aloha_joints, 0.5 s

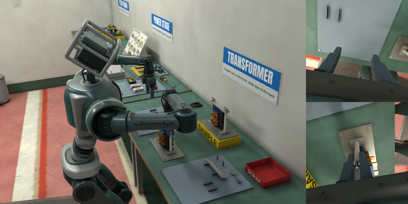R joints 93 30 -96 113 -89 85 -7, 385 -72 935, 0 0 -100, -100 0 0, 12. L joints 102 66 -95 114 -83 94 48, 406 296 997, 0 0 -100, 0 -100 0, 67. Torso joints 380. Base. Camera -149 -1358 1776, 29 85 -43, 94 -34 -4
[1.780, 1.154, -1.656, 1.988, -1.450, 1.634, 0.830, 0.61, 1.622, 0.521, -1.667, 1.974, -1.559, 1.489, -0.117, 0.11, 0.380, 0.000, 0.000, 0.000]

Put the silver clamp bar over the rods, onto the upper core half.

[1.780, 1.154, -1.656, 1.988, -1.450, 1.634, 0.830, 0.61, 1.602, 0.519, -1.683, 1.970, -1.585, 1.472, -0.117, 0.20, 0.380, 0.000, 0.000, 0.000]
